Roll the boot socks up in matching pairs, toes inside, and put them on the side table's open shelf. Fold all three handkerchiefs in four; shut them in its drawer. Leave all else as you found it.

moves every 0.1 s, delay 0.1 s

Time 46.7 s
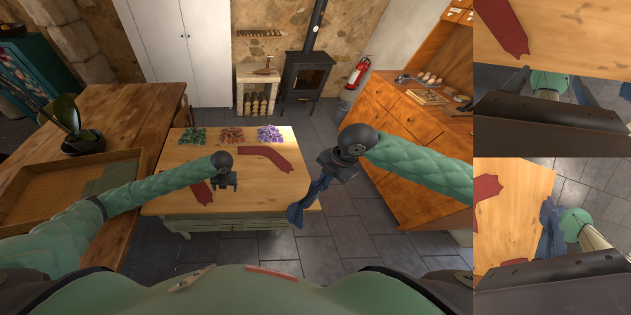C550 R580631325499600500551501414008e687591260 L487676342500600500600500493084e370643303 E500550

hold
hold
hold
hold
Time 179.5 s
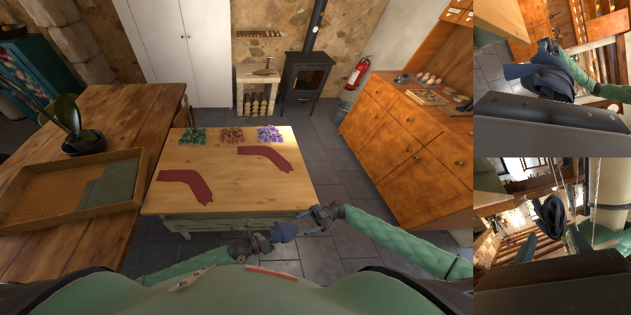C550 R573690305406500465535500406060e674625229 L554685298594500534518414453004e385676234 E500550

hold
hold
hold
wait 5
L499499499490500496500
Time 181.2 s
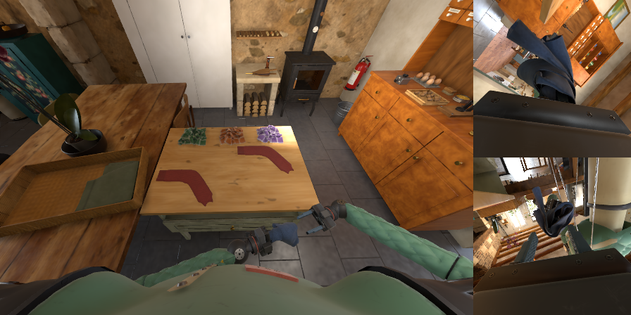C550 R575690306406500465535500406060e675624230 L554685298594500534477424561004e383675239 E500550

L498499501453500483500
L499499497453500482500
L499499498452500482500
L499499498452500482500
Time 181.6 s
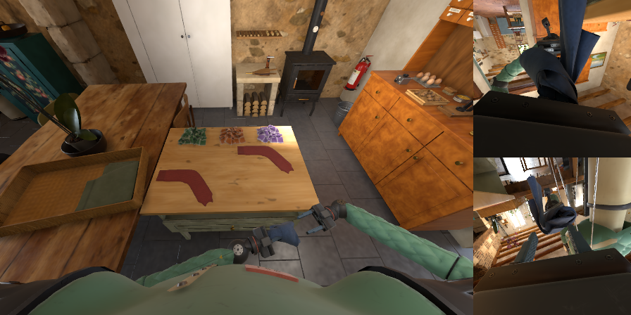C550 R575690306406500465535500406060e675624229 L554685298594500534466491594004e385676233 E500550

L499499501453500483500
L499500500452500482500
L499499500452499482500
R499499499 L499499498452499482500
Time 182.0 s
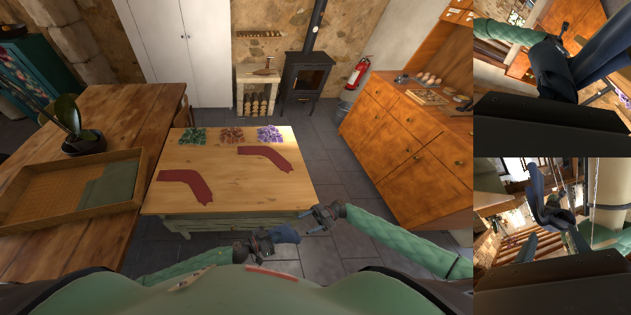C550 R575690306406500465535500406060e675624229 L553685298594500534472554579004e385676234 E500550

L500498498453500483500
L499499499453500483500
L499499500453500482500
L499499499452500481500
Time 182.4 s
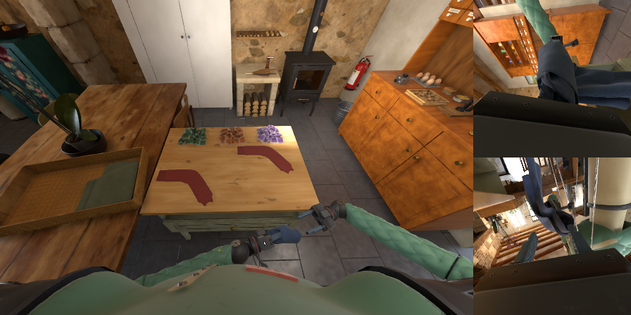C550 R575690306406500465535500406060e675624229 L553685298594500535495599512004e385676234 E500550

L499498499453500482500
L499498499452500482500
L499499499453500482500
L499499499452500482500
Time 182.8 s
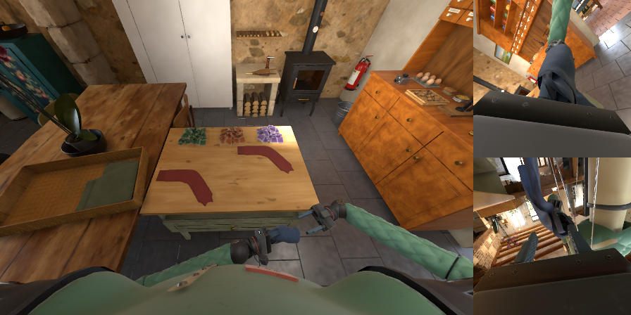C550 R575690306406500465535500406060e675624229 L553685298594500535521581445004e385676233 E500550

L499499499452501482500
L499498499452501482500
L499499499453500483500
L499499499461500486500
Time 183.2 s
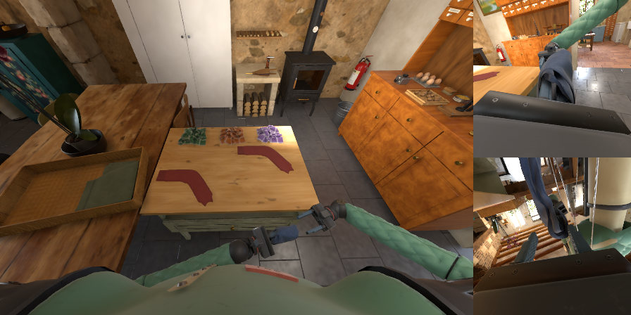C550 R575690306406500465535500406060e675624229 L553685298594500534533526409004e384676234 E500550

L499498499470500489500
L499498500483500493500
hold
hold
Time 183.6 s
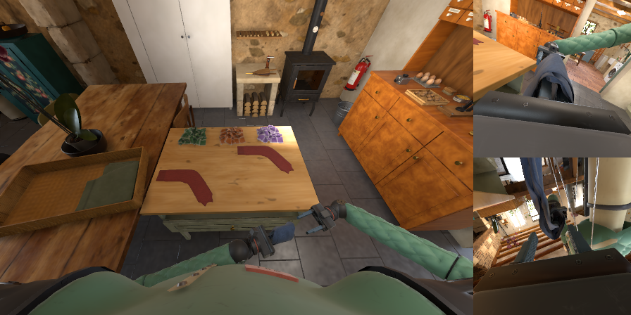C550 R575690306406500465535500406060e675624229 L553685298594500534534486407004e384676234 E500550

L499499499500500500500
L499499499495500498500
L499499499485500494500
L500499499473500490500
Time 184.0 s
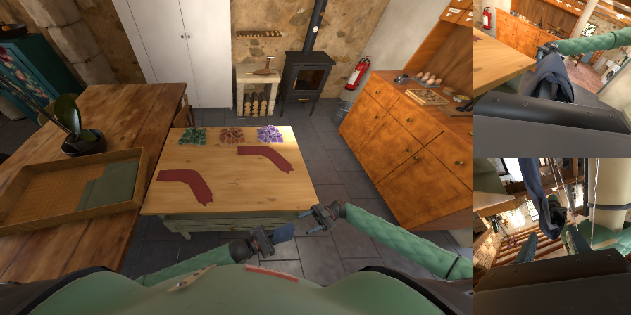C550 R575690306406500465535500406060e675624229 L553685298594500534534480408004e384676234 E500550

L500499499461500486500
L499498499455500483500
L499498499452500482500
L499499499452500482500
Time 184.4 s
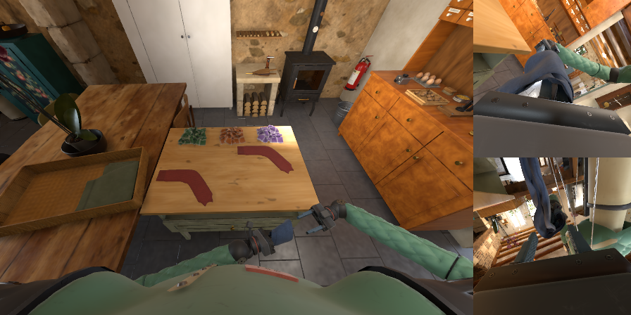C550 R575690306406500465535500406060e675624229 L554685298594500534521420444004e384676234 E500550

L499499499452500482500
L499499499453500482500
L499498499453500482500
L499499499452500482490
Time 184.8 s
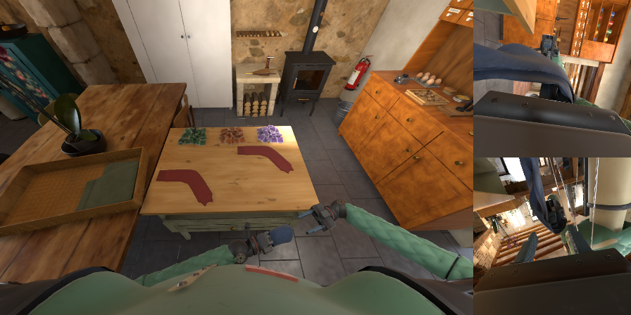C550 R575690306406500465535500406060e675624229 L554685298594500534499400503004e384676235 E500550

L499499499453500482500
L499499500453500482500
L499499500453500483500e504502496
L499499499452500482500e506503490
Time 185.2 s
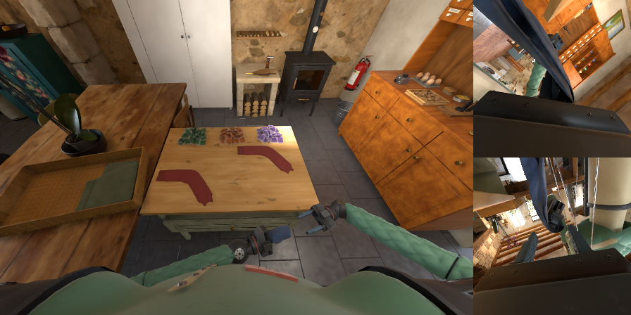C550 R575690306406500465535500406060e675624229 L554685298594500534476430567004e383675237 E500550

L499499498452500482500e504502494
L499499499453500482500
L499499499453500482500
L499500498453500483500
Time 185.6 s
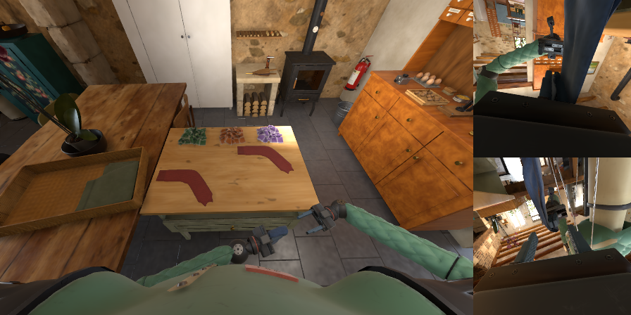C550 R575690306406500465535500406060e675624229 L554685298594500534466510594004e386676232 E500550

L498499500453500483500
L499499500453500482500
L499499499452499482500
L499499498452500482500
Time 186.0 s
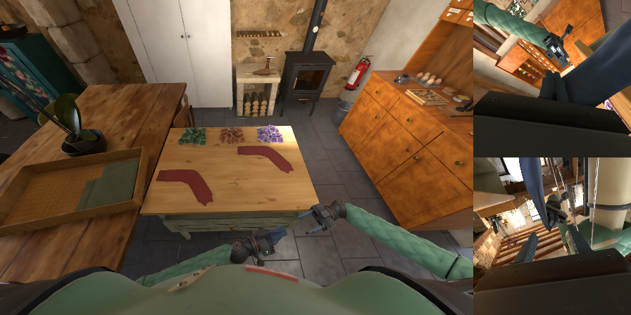C550 R575690306406500465535500406060e675624229 L554685298594500535478576561004e385676233 E500550

L499499498453500483500
L500499499452500482500
L499499500452500482500
L499499499453500482500
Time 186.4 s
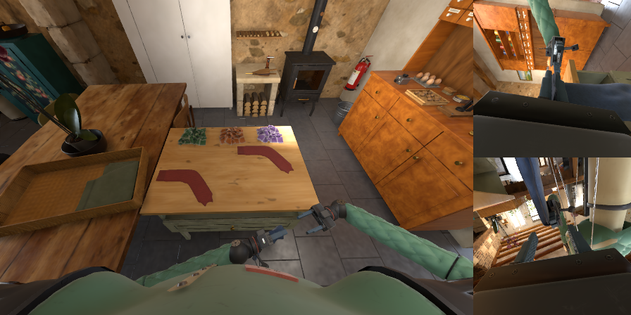C550 R575690306406500465535500406060e675624229 L554685298594500534502600495004e385676234 E500550

L499499499452500482500
L499499499458500485500
L499499499467500488500
L499498499479500492500
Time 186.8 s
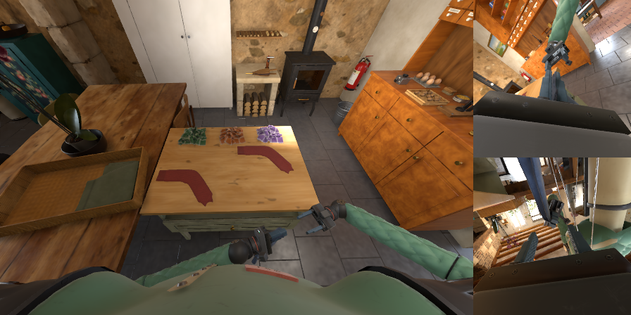C550 R575690306406500465535500406060e675624229 L553685298594500535523575438004e385676234 E500550

L499498499491500496500
hold
hold
hold
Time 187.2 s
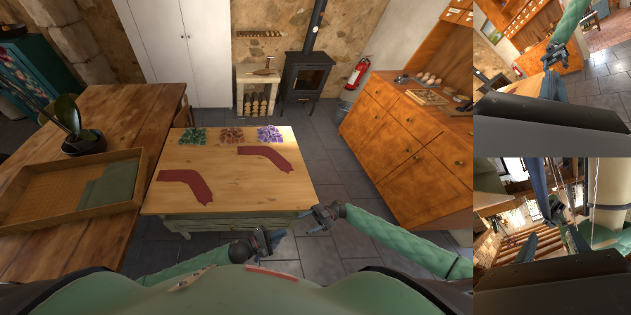C550 R575690306406500465535500406060e675624229 L553685298594500535525570433004e385676234 E500550

hold
hold
hold
hold
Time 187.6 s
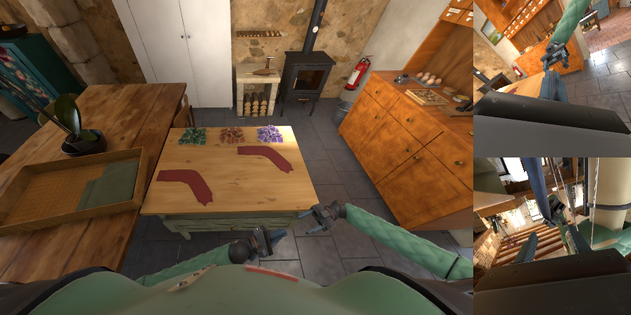C550 R575690306406500465535500406060e675624229 L553685298594500535525570433004e385676234 E500550

hold
hold
hold
R497499499
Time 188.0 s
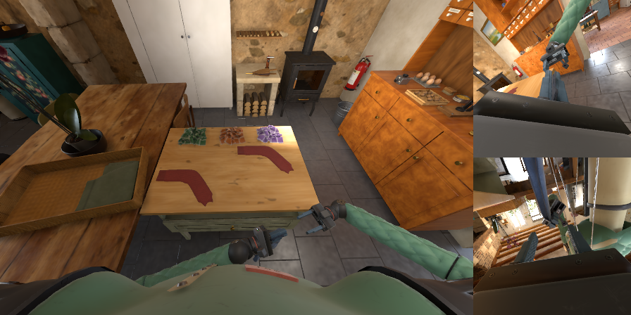C550 R575690306406500465535500406060e675624229 L553685298594500535525570433004e385676234 E500550

R494501498500502500500
R488503497500504500500
R483505496500505500500
R480507495500506500500
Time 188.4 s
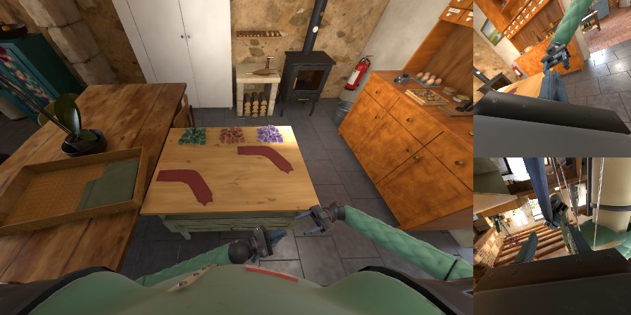C550 R570692305405500470530500405060e673626227 L553685298594500535525570433004e385676234 E500550

R478508495501507500500
R476507495501506500500
R475506495500506500497
R475504495500505500497
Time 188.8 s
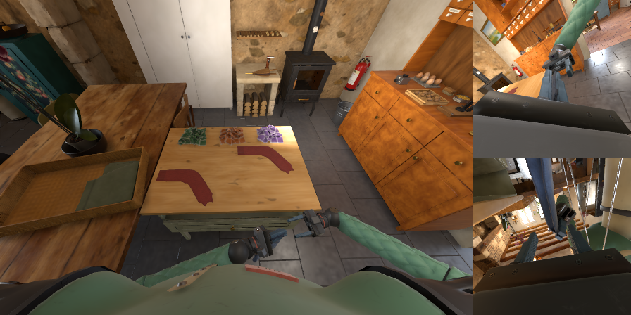C550 R560696304402500479521500402060e670631223 L553685298594500535525570433004e385676234 E500550

R476502495500503500500
R475501495
R475500495500501500496
R475499494
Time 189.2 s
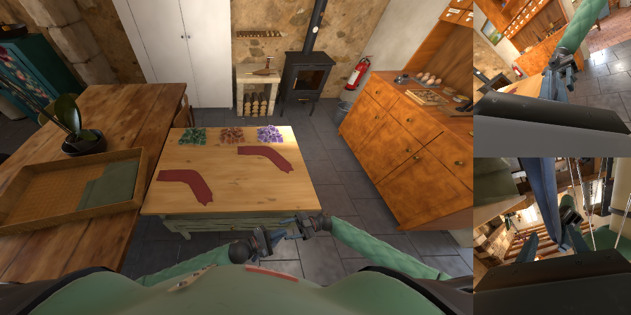C550 R552697302402500481519500402053e667635222 L554685298594500535525570433004e385676234 E500550

R475499493
R477499495
R481499496
R486498497
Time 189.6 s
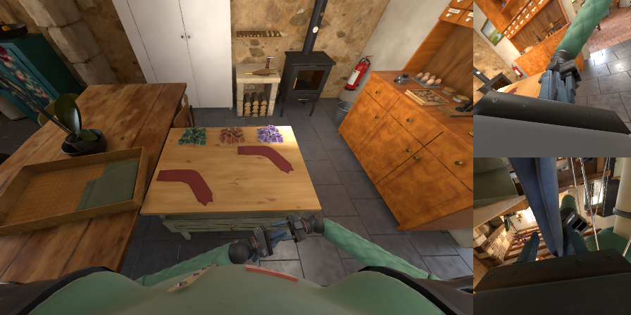C550 R541697300402499482518500402053e663640221 L554685298594500535525570433004e385676234 E500550

R491498497500500500497
hold
R498499499
hold
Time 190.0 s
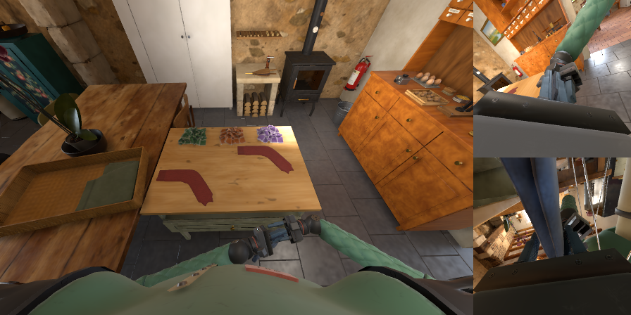C550 R539697299402499482518500402050e662641221 L554685298594500535525570433004e385676234 E500550

hold
hold
hold
hold
hold
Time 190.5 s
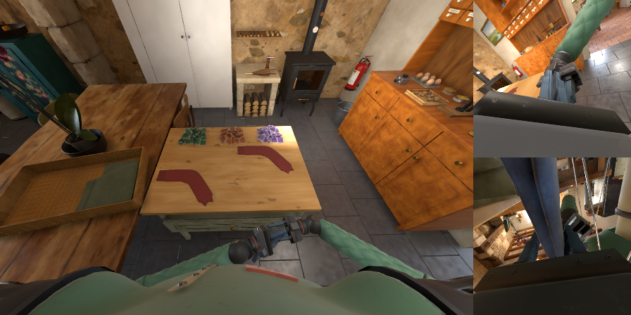C550 R539697299402499482518500402050e662641221 L554685298594500535525570433004e385676234 E500550

hold
hold
R500499499500500499480
hold
hold
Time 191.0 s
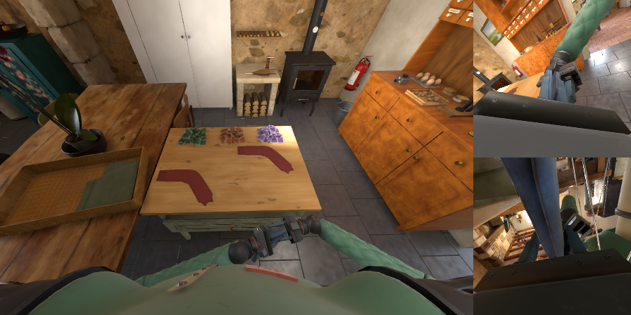C550 R539697299402500482518500402050e662641221 L554685298594500535525570433004e385676234 E500550

hold
hold
hold
R499499500501500500480
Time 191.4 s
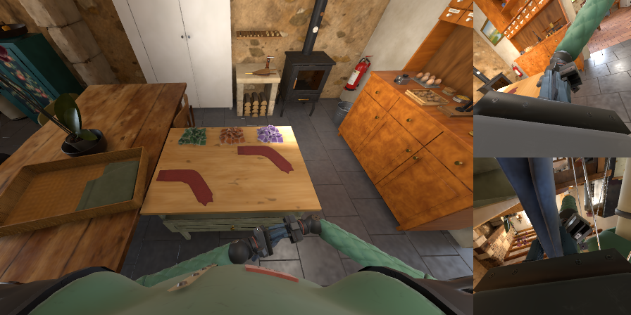C550 R539697299402500482518500402030e662640221 L554685298594500535525570433004e385676234 E500550

hold
R499499499500500500500
hold
R499499499500500500491
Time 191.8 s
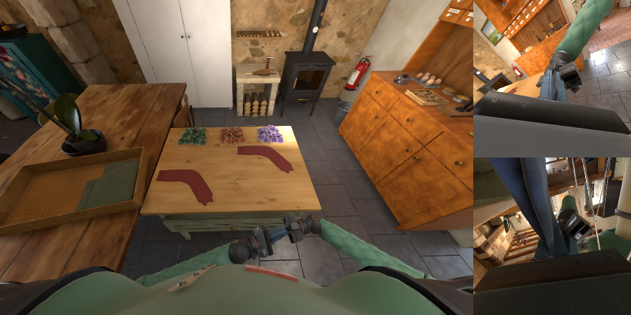C550 R539697300402500482518500402009e662641221 L554685298594500535525570433004e385676234 E500550

hold
hold
hold
hold
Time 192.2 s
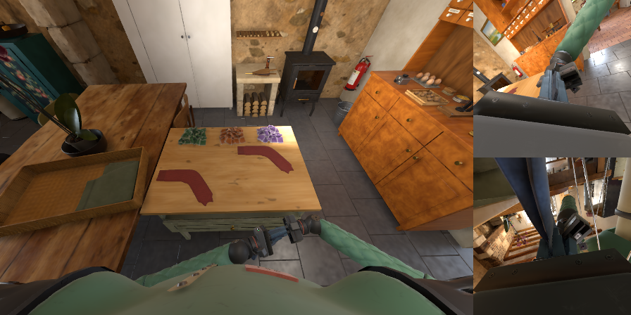C550 R539697299402500482518500402004e662641221 L554685298594500534525570433004e385676234 E500550

hold
hold
hold
L499499499500500500516
